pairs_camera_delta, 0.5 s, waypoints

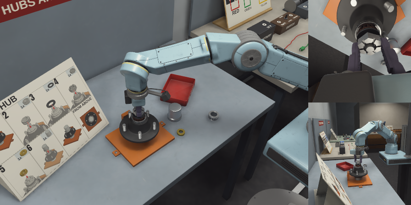R -52 35 1029, 1 72 69, -12 -69 72, 35. Base. Camera 1755, 0 -72 -69

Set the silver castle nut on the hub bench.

position x=+13 y=-10 z=+6 rotation rx=-1.1 ry=-43.8 rz=-41.4 grip=-35 | base forward=+0 left=+0 turn_left=+0.0
